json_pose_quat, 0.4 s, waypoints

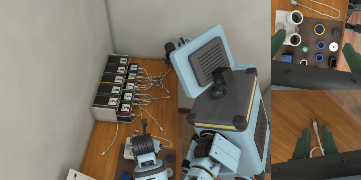R 494 -406 40, -6 -18 -98, -95 31 0, 22. L 335 335 279, 11 -40 -91, -97 -25 0, 110. Base. Camera 181 655 1125, 33 -53 -78, -88 -48 -5
{"right": {"position": [0.494, -0.406, 0.040], "rotation": [0.076, 0.585, -0.805, 0.057], "gripper": 0.022}, "left": {"position": [0.335, 0.335, 0.279], "rotation": [0.127, 0.773, -0.599, 0.167], "gripper": 0.110}, "base": [0.000, 0.000, 0.000]}

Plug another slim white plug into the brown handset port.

{"right": {"position": [0.494, -0.413, 0.030], "rotation": [-0.073, 0.580, -0.810, -0.053], "gripper": 0.019}, "left": {"position": [0.335, 0.335, 0.278]}, "base": [0.000, 0.000, 0.001]}
